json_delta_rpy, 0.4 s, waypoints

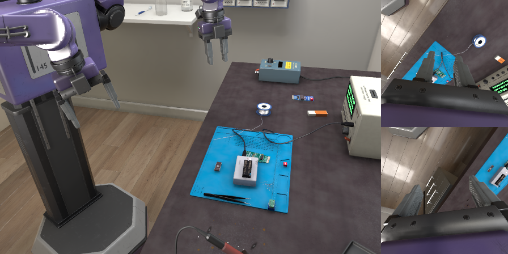R 407 -93 234, 9 21 -97, 41 88 23, 94. L 459 355 232, 9 3 -100, 58 81 8, 39. Camera 1009 -464 615, -53 64 -55, 79 62 -4

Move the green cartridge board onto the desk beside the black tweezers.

{"right": {"position": {"x": 55.6, "y": -26.1, "z": -28.4}, "rotation": {"roll": 14.7, "pitch": 4.8, "yaw": -23.0}}, "left": {"position": {"x": 73.7, "y": -32.1, "z": -34.1}, "rotation": {"roll": 7.4, "pitch": -1.9, "yaw": -35.7}}}
